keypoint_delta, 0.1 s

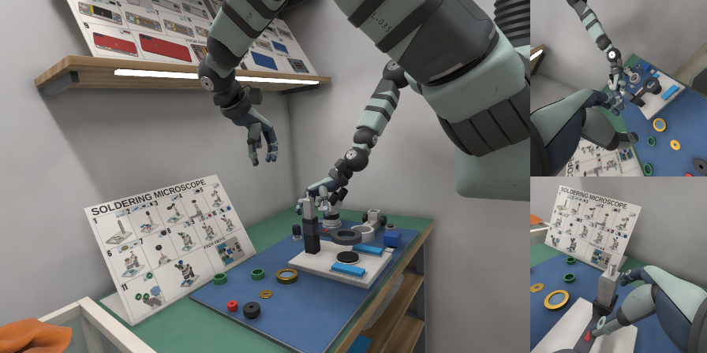R 108 271 843, -37 81 -46, -77 1 64, 81, tips 13 -10 103, 19 88 105, 5 84 106, -9 34 55. L -12 76 647, 0 100 0, -59 0 -81, 42, tips 13 -12 104, 20 -67 105, 5 -67 105, -8 -34 55. Base. Camera 420, -2 18 98, 99 11 0

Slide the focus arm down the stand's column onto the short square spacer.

Rt500499500i501501500m501506500r500500500 L500500500497500496503500504t500500500i500500500m500500500r500500499 B500500500
